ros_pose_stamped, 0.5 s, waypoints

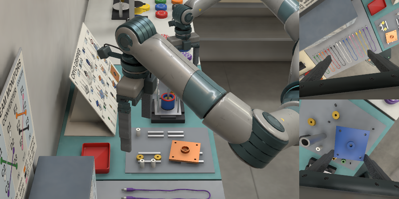R 571 -283 854, -6 7 -100, -75 -66 0, 104. L 452 559 1212, 0 0 -100, 0 -100 0, 128. Base. Camera 105 1450 1979, 27 -77 -58, -94 -34 1
right_pose: {position: {x: 0.5706, y: -0.2831, z: 0.8541}, orientation: {x: -0.910, y: 0.412, z: 0.040, w: 0.019}}
right_gripper: {position: 0.1038}
left_pose: {position: {x: 0.4518, y: 0.5594, z: 1.2120}, orientation: {x: 1.000, y: 0.001, z: -0.001, w: 0.000}}
left_gripper: {position: 0.1280}
base: {forward: 0.0000, left: 0.0000, turn_left: 0.000}

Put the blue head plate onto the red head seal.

right_pose: {position: {x: 0.5643, y: -0.2501, z: 0.9755}, orientation: {x: -0.949, y: 0.313, z: 0.034, w: 0.013}}
right_gripper: {position: 0.0923}
left_pose: {position: {x: 0.4516, y: 0.5599, z: 1.2117}, orientation: {x: 1.000, y: 0.001, z: -0.001, w: 0.000}}
base: {forward: 0.0000, left: -0.0001, turn_left: 0.000}
